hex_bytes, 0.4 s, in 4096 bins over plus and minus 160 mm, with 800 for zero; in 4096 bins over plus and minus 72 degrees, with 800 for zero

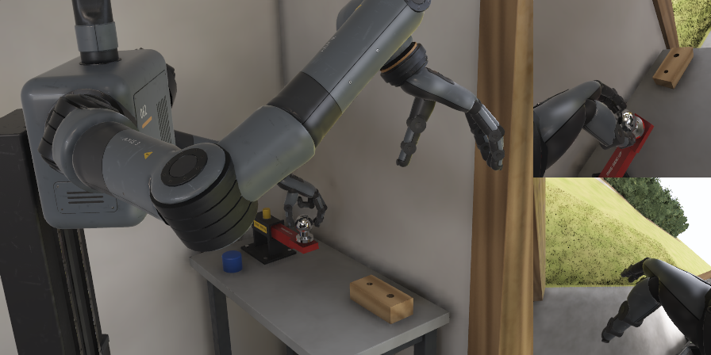R 233 300 895, 0 100 0, 100 0 -9, 96, tips 17 -13 122, 29 106 123, 6 107 125, -18 107 121. L 52 694 1611, -1 100 0, -99 0 -11, 48, tips 17 -14 124, 26 -78 125, 6 -79 125, -13 -40 65. Base. Camera 1713, -2 33 94, 100 7 0

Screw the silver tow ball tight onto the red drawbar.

8008008008008008000008008008008008008008008008008008008007EF80C80C7EE7F72F684B7F37EE7F3800800800800800800800800800800800800
